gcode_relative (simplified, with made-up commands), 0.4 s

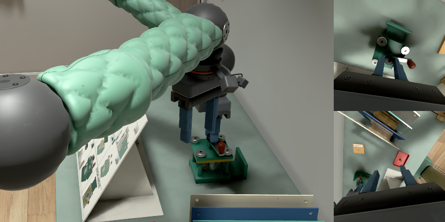R 789 -111 312, 0 0 -100, -77 -64 0, 58. L 873 198 121, 0 0 -100, 22 -98 0, 25. Camera 646 -1041 845, 8 88 -46, 100 -7 2

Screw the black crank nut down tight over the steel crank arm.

T1 G91 G1 X0.3 Y-0.1 Z-0.3
T2 G91 G1 X0.4 Y0.1 Z2.4 A0.0 B-0.1 C-7.5 S39.5
